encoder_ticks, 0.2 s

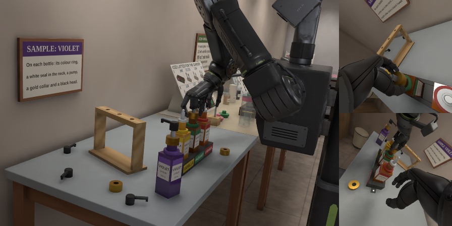R joints 110 82 -101 136 106 -58 -13, 363 -198 971, 0 0 -100, 41 91 0, 37, tips 13 15 104, 20 64 105, 5 64 105, -9 34 56, -18 33 50. L joints 141 -3 -119 119 111 -79 153, 364 3 972, 0 -1 -100, -63 -77 1, 39, tips 13 -13 105, 20 -64 105, 5 -65 105, -8 -34 55, -18 -33 50. Torso joints 645. Base. Camera -52 1079 1249, 41 -88 -24, -89 -44 9
3296,2976,901,3596,3255,1392,1894,37,13,15,104,20,64,105,5,64,105,-9,34,56,-18,33,50,3648,2011,699,3405,3311,1154,3783,39,13,-13,105,20,-64,105,5,-65,105,-8,-34,55,-18,-33,50,645,0,0,2048

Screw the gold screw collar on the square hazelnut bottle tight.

3297,2976,901,3597,3255,1392,1896,37,13,15,104,20,64,105,5,64,105,-9,34,56,-18,33,50,3666,1940,644,3293,3506,1117,3888,30,13,-18,105,20,-60,105,5,-60,105,-8,-34,55,-18,-33,50,645,0,0,2048
